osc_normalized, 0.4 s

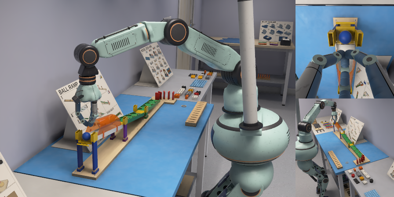R 469 449 201, -1 0 -100, 87 -50 -1, 0, tips 0 -7 147, 7 4 147, -6 4 147. Base. Camera -101 1548 679, 29 -91 -30, -95 -30 2

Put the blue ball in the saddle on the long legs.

[-0.059, 0.002, 0.197, 0.000, 0.000, 0.000, 0.42, 0.000, -0.147, 0.008, 0.122, 0.071, 0.013, -0.129, 0.074, 0.011, 0.000, 0.000, 0.000]
